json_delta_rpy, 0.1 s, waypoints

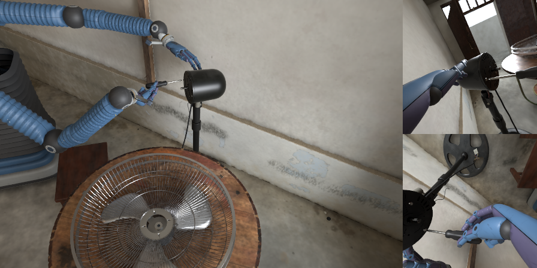R 896 -449 834, 73 68 6, -12 22 -97, 18, tips 15 26 144, 23 57 142, 6 62 143, -9 36 58. L 1038 -349 818, 3 -54 -84, -69 60 -41, 6, tips 62 -120 84, 26 -136 133, 1 -146 137, -19 -135 133. Camera 765 -1476 1616, 23 65 -73, 96 -29 5

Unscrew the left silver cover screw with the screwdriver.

{"right": {"position": {"x": 2.1, "y": -1.1, "z": 0.0}, "rotation": {"roll": 16.5, "pitch": 2.1, "yaw": -0.1}, "grip": 0.03, "thumb": {"thumb_x": 1.4, "thumb_y": 15.1, "thumb_z": -0.7}, "index": {"index_x": -0.9, "index_y": -4.6, "index_z": -1.5}, "middle": {"middle_x": -0.3, "middle_y": -10.9, "middle_z": -4.1}, "ring": {"ring_x": 0.0, "ring_y": 0.1, "ring_z": 0.0}}, "left": {"position": {"x": 0.4, "y": -1.0, "z": 0.1}, "rotation": {"roll": 0.3, "pitch": -0.4, "yaw": 0.0}, "thumb": {"thumb_x": -0.4, "thumb_y": -0.7, "thumb_z": -0.1}, "index": {"index_x": -0.2, "index_y": 0.3, "index_z": -0.2}, "middle": {"middle_x": -0.1, "middle_y": 0.0, "middle_z": 0.1}, "ring": {"ring_x": 0.9, "ring_y": 0.7, "ring_z": 0.9}}}
